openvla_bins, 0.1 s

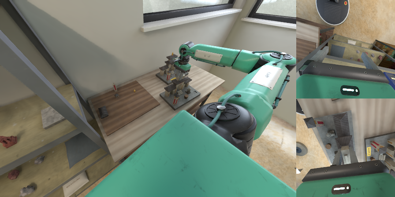R 233 -161 752, 0 67 75, -55 -62 56, 23. L -383 218 147, 0 67 74, -75 49 -44, 110. Base. Head -41 48. Camera 1477, 0 -67 -75

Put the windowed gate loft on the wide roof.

128 128 128 127 128 128 77 128 128 128 128 128 128 255 128 128 128 128 128
